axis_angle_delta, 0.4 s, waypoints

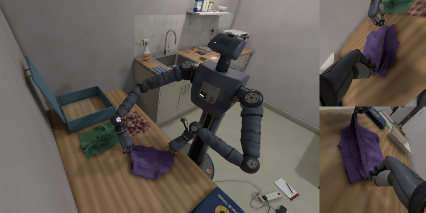R 605 -182 840, 1 5 -100, 4 100 5, 0, tips 14 46 123, 22 50 125, 5 46 125, -13 47 122, -28 49 109. L 424 28 888, 0 0 -100, -93 35 0, 0, tips 13 -51 122, 22 -51 126, 4 -49 125, -12 -47 121, -28 -49 109. Base. Camera 931 332 1690, -58 -53 -62, -72 69 9

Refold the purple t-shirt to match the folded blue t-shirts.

right position: 0.3 0.6 3.3; rotation: -0.28 -0.01 0.96 2.3; thumb: 0.8 4.0 -2.6; index: -0.4 -2.5 -1.3; middle: 0.0 -1.1 -0.7; ring: 0.0 0.0 0.0; little: 0.0 0.1 0.0
left position: 0.0 0.0 0.0; thumb: 0.8 -3.6 -2.4; index: -0.3 2.5 -1.3; middle: 0.1 1.3 -0.8; ring: 0.0 0.0 0.0; little: 0.0 0.0 0.0
